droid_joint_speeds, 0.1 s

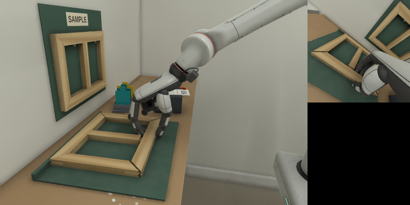R joints -5 -1 122 -2 25 -13, 592 75 827, -1 0 -100, 99 13 -1, 28, tips 22 41 176, 34 91 177, 9 91 178, -14 61 80, -31 59 72. Torso joints 328. Base. Camera 399 649 1148, 29 -89 -35, -95 -31 2

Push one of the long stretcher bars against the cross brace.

[0.00, 0.03, -0.03, 0.00, 0.00, 0.00, 0.90, 0.000, 0.000, 0.000, 0.000, 0.000, 0.000, 0.000, 0.000, 0.000, 0.000, 0.000, 0.000, 0.000, 0.000, 0.000, 0.000, 0.000, 0.000, 0.00]
